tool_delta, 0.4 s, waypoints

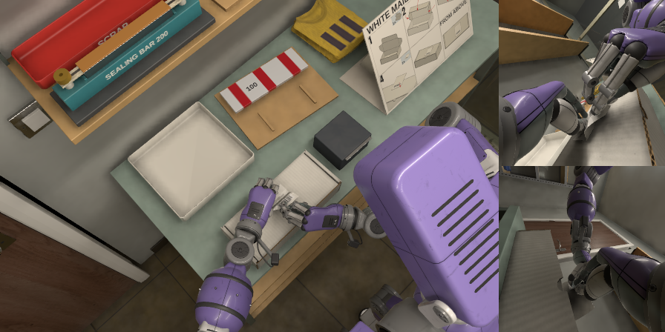R 11 1087 351, -78 30 54, -59 -64 -49, 0, tips 16 43 123, 25 52 125, 6 52 124, -11 43 56. L -25 1110 399, 19 80 57, -26 60 -76, 0, tips 16 -43 122, 21 -58 125, 4 -59 125, -13 -59 122. Base. Camera 1199, -7 92 40, 100 8 0

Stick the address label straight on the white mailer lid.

R500505501500500500524t499481501i499512500m500512501r501497509 L501506508499500500536t498537504i500500500m500500500r500499500 B500500500
